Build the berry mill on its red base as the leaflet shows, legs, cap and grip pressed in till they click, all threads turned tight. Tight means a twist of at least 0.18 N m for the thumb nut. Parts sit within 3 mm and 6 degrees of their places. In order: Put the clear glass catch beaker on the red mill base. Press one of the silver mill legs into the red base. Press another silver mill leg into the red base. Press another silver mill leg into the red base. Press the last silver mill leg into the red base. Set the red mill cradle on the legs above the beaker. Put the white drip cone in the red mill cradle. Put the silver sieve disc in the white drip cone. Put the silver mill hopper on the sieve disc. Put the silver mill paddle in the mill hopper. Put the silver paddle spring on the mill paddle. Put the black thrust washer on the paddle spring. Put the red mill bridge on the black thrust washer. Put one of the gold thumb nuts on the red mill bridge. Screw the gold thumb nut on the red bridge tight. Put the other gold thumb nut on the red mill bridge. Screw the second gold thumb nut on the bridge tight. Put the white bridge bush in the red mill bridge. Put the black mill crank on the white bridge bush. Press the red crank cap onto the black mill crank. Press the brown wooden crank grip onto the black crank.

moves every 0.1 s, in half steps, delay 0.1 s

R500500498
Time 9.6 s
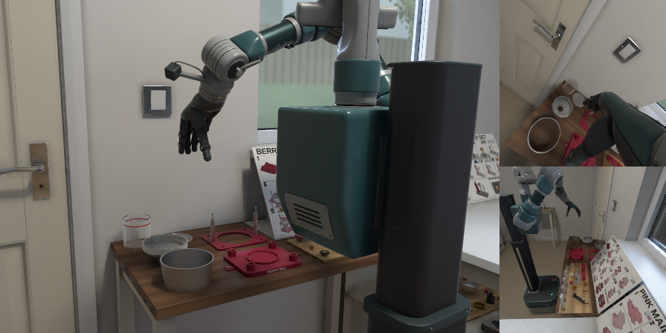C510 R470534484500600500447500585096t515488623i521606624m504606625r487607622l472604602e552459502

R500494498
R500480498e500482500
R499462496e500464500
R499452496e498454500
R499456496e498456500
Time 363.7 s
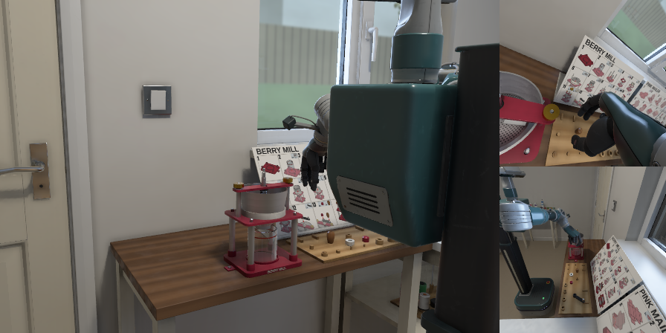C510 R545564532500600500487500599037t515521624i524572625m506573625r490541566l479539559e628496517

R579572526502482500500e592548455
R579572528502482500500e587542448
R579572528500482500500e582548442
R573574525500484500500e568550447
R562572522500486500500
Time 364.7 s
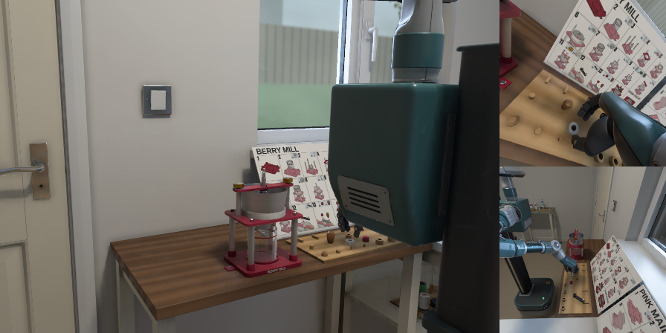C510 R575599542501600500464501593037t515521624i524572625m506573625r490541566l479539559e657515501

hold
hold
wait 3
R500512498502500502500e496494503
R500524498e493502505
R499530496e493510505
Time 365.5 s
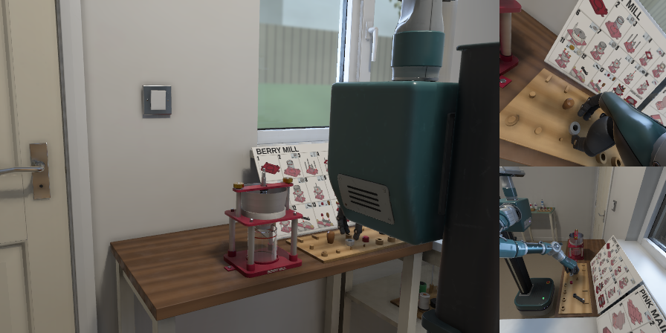C510 R575601543500600500464500593037t515521624i524572625m506573625r490541566l479539559e656515501

R499526496e496516503
hold
hold
hold
hold
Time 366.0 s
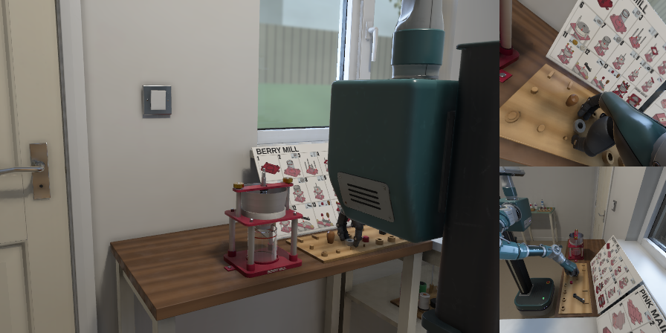C510 R575605542500600500463500593037t515521624i524572625m506573625r490541566l479539559e655517502

R500500498
hold
hold
R500500498
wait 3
Rt500505500i500496500m500495500
hold
Rt500505500i500496500m500495500
Rt500505500i500496500m500495500
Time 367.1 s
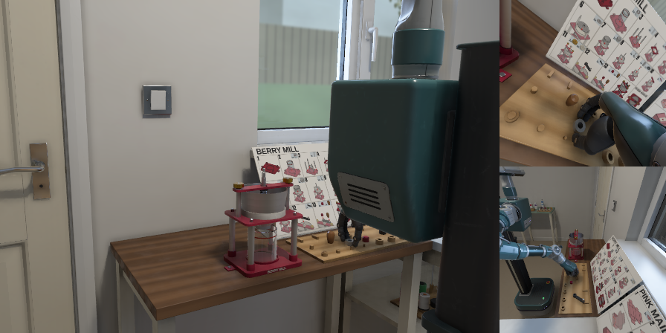C510 R575605543500600500463500593029t515525624i524569625m506568625r490541566l479539559e655517502

Rt500504500i500496500m500495500
Rt500504500i500496500m500495500
Rt500504500i500496500m500495500
Rt500499500i500495500m500500499
Rt500504499i500499500m500498499
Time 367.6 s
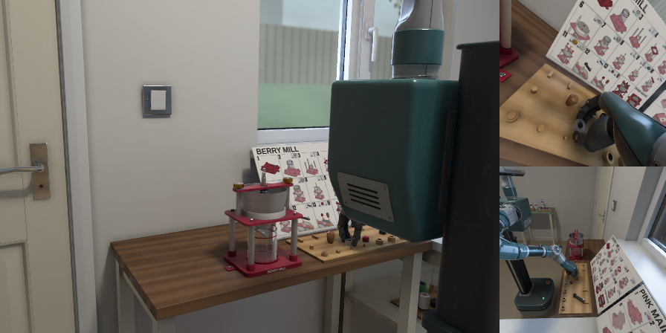C510 R575605543500600500463500593021t515528625i524564625m506563626r490541566l479539559e655517502

Rt500509497i499498499m500497498r500500498l500501498
Rt501511497m500496499r500500497l501500497
Rt501508498
Rt501506499r500500497l501500497
Rr500500497
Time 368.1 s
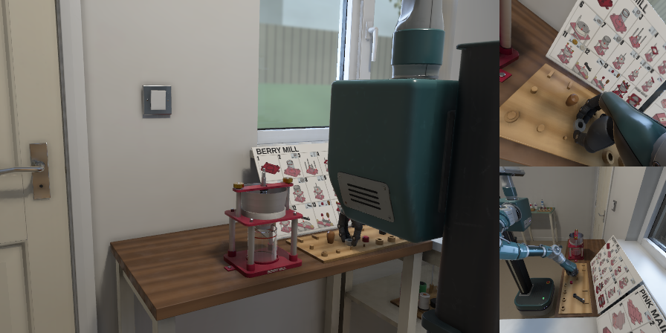C510 R575605543500600500463500593019t515530624i523565625m507563625r490541563l479539557e655517502

Rl500500498
Rt500507498i500497499r500500497l500501498
hold
Rt500508498r500501497l500501498
R500484498
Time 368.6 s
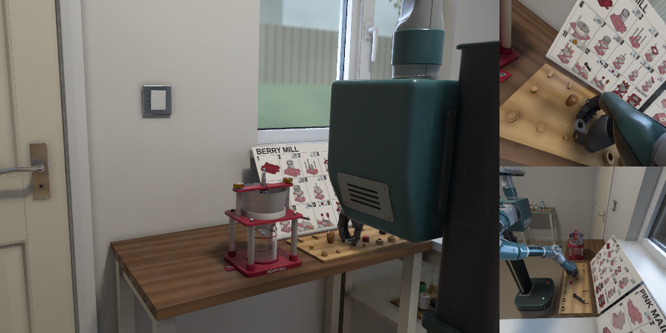C510 R575605543500600500463500593019t515529624i524564625m507563625r490540559l479540553e655517502

R500460498i499497499r500501498l500501499
R498428498m499495498r500501498l500501499
R497406496i499496499
R497392496r500501499l500501499
R495388495t500509498m500495498r500501499
